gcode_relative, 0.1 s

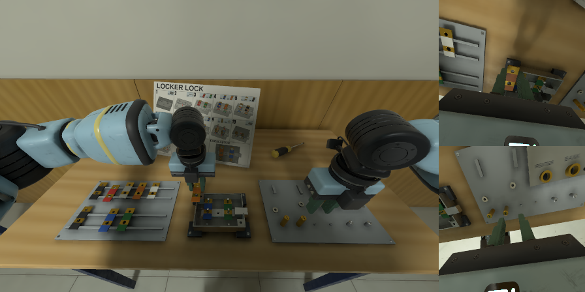R 383 -241 103, 0 0 -100, 1 -100 0, 29. L 467 67 69, 0 1 -100, -1 -100 -1, 23. Base. Head 0 40. Camera 208 0 445, 77 0 -64, 0 -100 0

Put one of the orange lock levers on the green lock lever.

T2 G91 G1 X-6.6 Y-19.8 Z-0.8 A0.0 B0.0 C0.0 S15.1
